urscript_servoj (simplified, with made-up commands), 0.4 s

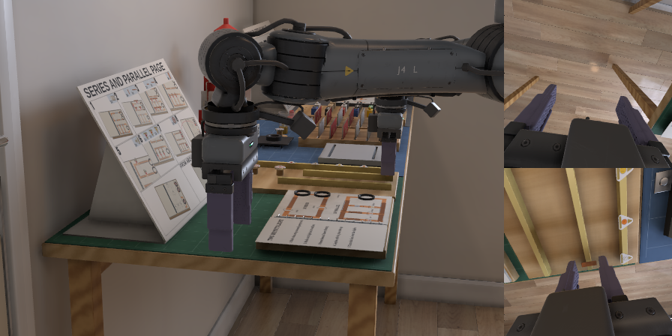R joints -23 -6 22 102 -16 -79 -7, 261 -335 43, 0 1 -100, 0 -100 -1, 34. L joints 5 2 24 91 0 -97 -24, 429 419 146, 0 0 -100, 0 -100 0, 94. Torso joints 716. Base. Camera 214 1330 466, 20 -95 -25, -98 -20 0
right: servoj([-0.3976, -0.1100, 0.3798, 1.7813, -0.2795, -1.3702, -0.1164])
right: rq_move(164)
left: servoj([0.0879, 0.0389, 0.4173, 1.5965, -0.0001, -1.6921, -0.4190])
left: rq_move(0)
set_torso([0.716])
set_base([0.000, 0.000, 0.0000])

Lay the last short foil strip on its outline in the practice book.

right: servoj([-0.3990, -0.0924, 0.3598, 1.7581, -0.2606, -1.3471, -0.1040])
